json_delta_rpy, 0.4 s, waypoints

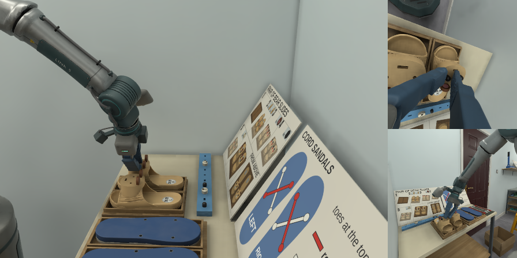R 480 -168 96, 29 39 -87, 51 70 49, 13. Base. Camera 111 -1013 517, 52 78 -34, 83 -56 0

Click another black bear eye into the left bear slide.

{"arm": {"position": {"x": 14.8, "y": -10.9, "z": 32.2}, "rotation": {"roll": -0.5, "pitch": 0.2, "yaw": -10.3}, "grip": 0.11}, "base": {"forward": -0.7, "left": 0.1, "turn_left": 0.0}}
